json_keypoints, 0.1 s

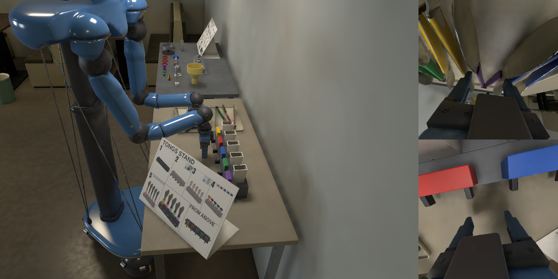R 465 -5 56, 0 0 -100, 24 -97 0, 71. L 353 365 44, -14 58 -80, -97 -24 -1, 71. Base. Camera 623 -1194 992, -9 81 -58, 99 14 4
{"right": {"points": [464.7, -5.3, 176.4, 453.6, 39.3, 56.5, 475.9, -49.1, 56.2]}, "left": {"points": [369.6, 295.5, 140.7, 308.5, 354.0, 44.1, 396.9, 376.1, 44.6]}, "base": [0.0, 0.0, 0.000]}

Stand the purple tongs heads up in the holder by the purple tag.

{"right": {"points": [464.7, -5.3, 176.3, 453.6, 39.3, 56.5, 475.8, -49.1, 56.2]}, "left": {"points": [369.5, 295.6, 131.5, 308.6, 354.1, 34.8, 397.0, 376.2, 35.4]}}
